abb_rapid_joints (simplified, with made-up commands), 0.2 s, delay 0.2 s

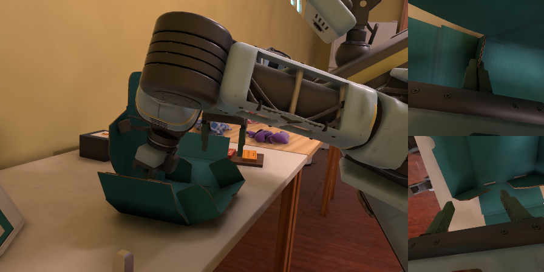R joints 140 29 -95 116 103 -86 -4, 429 -83 898, 1 0 -100, 100 0 1, 85. L joints 144 35 -116 112 -98 66 -102, 540 149 832, 31 0 -95, -1 -100 0, 2. Torso joints 302. Base. Camera 197 850 1135, 28 -94 -21, -95 -30 6
T_ROB_R: MoveAbsJ [139.6,29.1,-95.0,116.0,103.0,-86.3,-4.1], v10, fine, tool0;
T_ROB_R: g_MoveTo 85.0;
T_ROB_L: MoveAbsJ [143.9,34.5,-116.0,111.7,-97.6,66.2,-102.4], v10, fine, tool0;
T_ROB_L: g_MoveTo 2.0;
Set_torso [302.5];
Set_base [0.0,0.0,0.0];

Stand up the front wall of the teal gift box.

T_ROB_R: MoveAbsJ [134.8,30.2,-98.1,119.1,97.0,-83.5,-2.2], v150, fine, tool0;
T_ROB_L: MoveAbsJ [143.1,34.2,-116.2,110.7,-96.0,66.3,-103.6], v30, fine, tool0;
T_ROB_L: g_MoveTo 0.0;
Set_base [0.0,-0.1,0.0];
